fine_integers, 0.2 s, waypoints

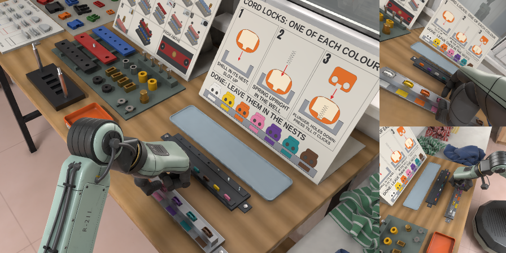R 577 53 36, 0 0 -100, 89 -46 0, 0, tips 22 43 129, 24 70 131, 8 52 89, -13 48 79. Base. Camera 162 -255 713, 62 36 -70, 49 -87 -1
57685,5297,3571,-26862,-16254,69,0,2213,4283,12884,2436,7012,13111,776,5207,8945,-1343,4847,7932,0,0,0

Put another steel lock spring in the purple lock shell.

58499,4783,4113,-27072,-15901,69,25,2242,4276,12884,2430,6999,13101,773,5220,8970,-1342,4847,7948,-10,-3,1
